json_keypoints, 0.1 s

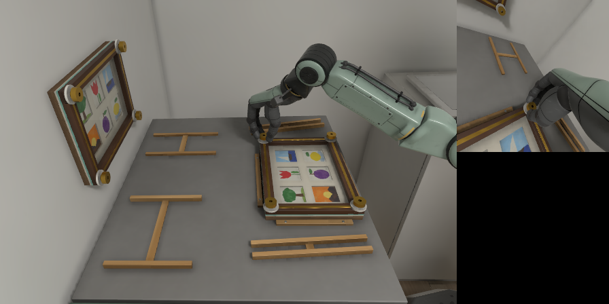R 695 216 831, 3 1 -100, 100 -7 3, 14, tips 14 39 148, 30 69 149, 9 75 150, -13 52 67. Base. Camera 187 765 1306, 63 -52 -58, -66 -75 -4
{"arm": {"points": [690.5, 214.4, 950.8, 677.5, 216.8, 830.3, 711.8, 214.4, 831.5], "thumb": [14.0, 38.6, 148.1], "index": [30.4, 69.4, 148.9], "middle": [9.1, 74.8, 150.3], "ring": [-13.4, 52.0, 67.5]}, "base": [0.0, 0.0, 0.000]}

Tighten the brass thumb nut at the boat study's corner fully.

{"arm": {"points": [691.5, 215.0, 951.7, 685.8, 216.9, 831.4, 705.3, 211.7, 832.1], "thumb": [24.0, 65.6, 138.1], "index": [28.4, 60.3, 145.4], "middle": [7.1, 57.8, 142.3], "ring": [-13.4, 52.1, 67.5]}}
